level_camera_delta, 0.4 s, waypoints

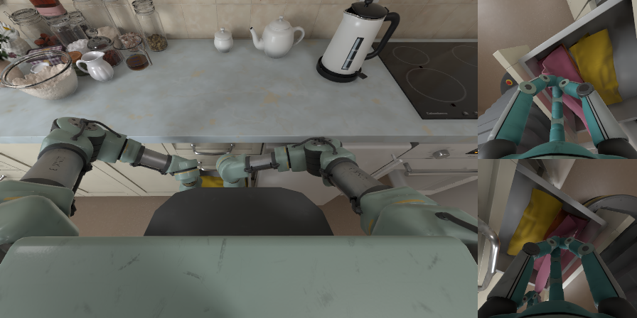R -9 750 286, 8 99 10, 1 10 -100, 0, tips 0 -2 147, 2 7 146, -9 1 145. L -203 762 260, -12 99 -1, -1 1 100, 0, tips 0 3 147, 7 -3 147, -7 -4 146. Base. Head 0 60. Camera 1386, 0 87 50, 100 0 0

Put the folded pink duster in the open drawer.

R502477525512499499553t500534471i465474459m537483465 L498482513509501501553t500467473i460522459m539523460 B500500500
